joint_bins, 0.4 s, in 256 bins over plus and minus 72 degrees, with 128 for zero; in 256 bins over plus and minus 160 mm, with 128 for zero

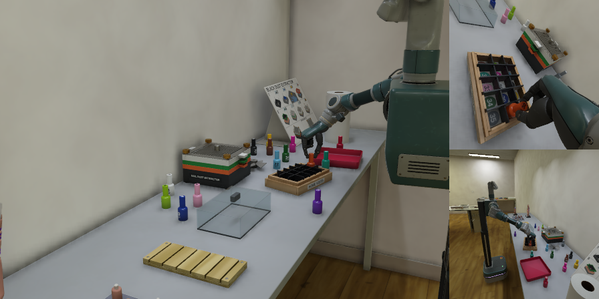R joints 55 96 -81 68 143 -50 -73, 391 -623 986, 1 1 -100, 93 37 1, 7, tips 15 30 125, 16 59 126, 7 45 63, -10 42 56, -22 42 51. Torso joints 787. Base. Camera 108 1100 1488, 34 -90 -27, -94 -35 -2

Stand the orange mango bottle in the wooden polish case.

127 127 126 127 130 129 126 4 127 115 132 126 139 132 128 128 128 128 128 128 128 128 128 128 128 128 128
